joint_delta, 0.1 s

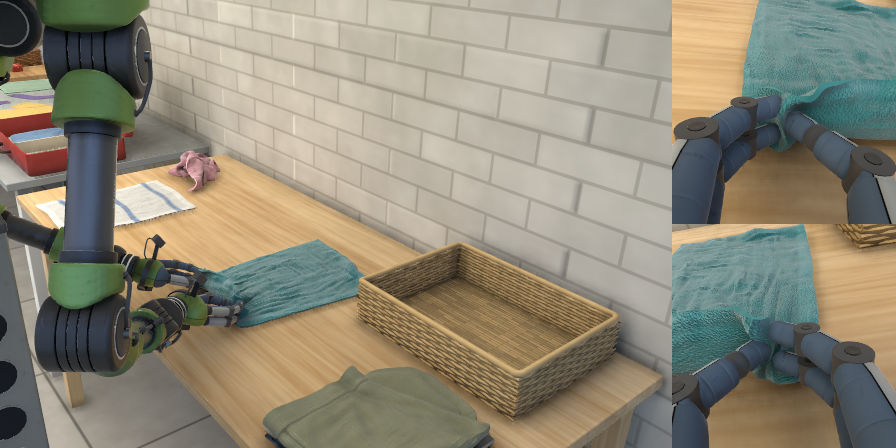R joints -53 -37 102 49 16 61, 351 -74 39, 94 -1 -34, -3 -100 -4, 0, tips 0 -18 143, 12 -2 145, -12 -2 143. L joints -30 -41 105 124 -16 -24, 349 107 38, 93 -3 -38, -3 -100 1, 0, tips 0 9 145, 12 -8 146, -12 -9 147. Torso joints 670. Base. Camera -235 -1152 777, 57 72 -41, 79 -61 2

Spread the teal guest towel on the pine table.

R500502497499501502500t500521490i500483490m500486492 L503500501491499509500t500474484i500521489m500522489 B500500500
